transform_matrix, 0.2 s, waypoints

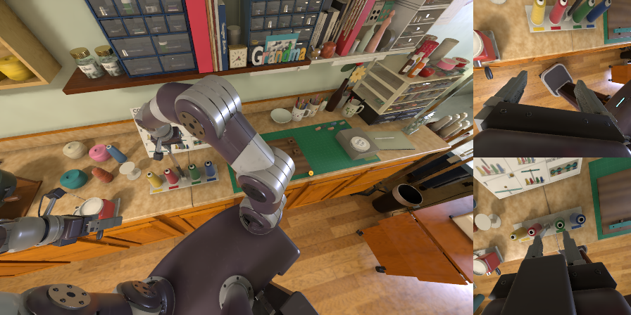R 480 -94 302, 25 -14 -96, -49 -87 -1, 42. L 360 225 278, 13 -42 -90, -69 -68 22, 94. Base. Head -38 56. Camera -2 -42 827, 44 -35 -83, -62 -79 0
right matrix: 0.833 -0.492 0.252 0.480 -0.473 -0.871 -0.137 -0.094 0.287 -0.005 -0.958 0.302; gripper: 0.042
left matrix: 0.708 -0.695 0.125 0.360 -0.598 -0.685 -0.417 0.225 0.376 0.221 -0.900 0.278; gripper: 0.094
base: 0.000 0.000 0.000
head: -0.667 0.978

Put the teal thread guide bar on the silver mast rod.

right matrix: 0.771 -0.595 0.227 0.450 -0.572 -0.804 -0.161 -0.138 0.278 -0.005 -0.961 0.288; gripper: 0.046
left matrix: 0.708 -0.695 0.126 0.360 -0.599 -0.686 -0.414 0.223 0.374 0.218 -0.901 0.278
